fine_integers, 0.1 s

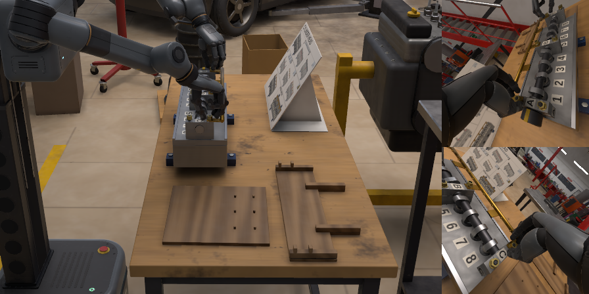R 577 -269 190, 6 3 -100, 90 42 7, 20, tips 17 29 124, 25 65 125, 6 65 125, -13 40 67. L 575 147 192, 5 -5 -100, -69 72 -7, 19, tips 17 -29 123, 25 -65 124, 6 -65 125, -13 -40 67. Base. Camera 618 -1826 865, 0 89 -45, 100 1 0
57691,-26880,18983,16665,26166,905,1963,1692,2889,12421,2512,6483,12496,560,6523,12476,-1313,4048,6666,57488,14717,19157,-11603,28856,-989,1906,1695,-2923,12299,2512,-6467,12441,560,-6492,12487,-1311,-4033,6665,0,0,0

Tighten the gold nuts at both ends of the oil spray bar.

57675,-26921,19014,14551,27447,935,1969,1703,2899,12422,2486,6479,12497,560,6506,12478,-1315,4048,6677,57472,14649,19179,-13688,27873,-926,1893,1711,-2953,12303,2483,-6464,12466,560,-6490,12491,-1321,-4022,6587,2,0,-5
